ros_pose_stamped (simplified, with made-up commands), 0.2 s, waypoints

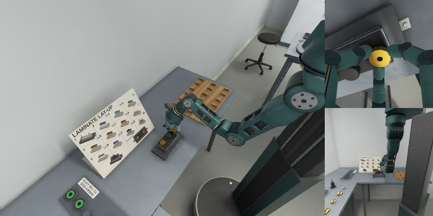R 439 -251 85, 0 0 -100, -99 12 0, 25, tips 0 -20 152, 19 11 151, -18 10 152. Base. Camera 547 386 934, -5 -69 -72, -100 8 -1
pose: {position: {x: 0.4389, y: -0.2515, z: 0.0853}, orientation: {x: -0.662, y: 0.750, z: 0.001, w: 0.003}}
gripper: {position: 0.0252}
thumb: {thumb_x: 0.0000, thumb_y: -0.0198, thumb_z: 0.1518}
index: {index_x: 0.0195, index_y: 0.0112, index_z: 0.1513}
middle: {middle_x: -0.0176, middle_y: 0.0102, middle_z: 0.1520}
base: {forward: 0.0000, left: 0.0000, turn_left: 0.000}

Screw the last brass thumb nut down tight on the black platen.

pose: {position: {x: 0.4389, y: -0.2515, z: 0.0853}, orientation: {x: -0.634, y: 0.773, z: 0.001, w: 0.002}}
gripper: {position: 0.0109}
thumb: {thumb_x: 0.0000, thumb_y: -0.0089, thumb_z: 0.1473}
index: {index_x: 0.0063, index_y: 0.0034, index_z: 0.1451}
middle: {middle_x: -0.0017, middle_y: -0.0008, middle_z: 0.1431}
base: {forward: -0.0001, left: 0.0000, turn_left: 0.000}
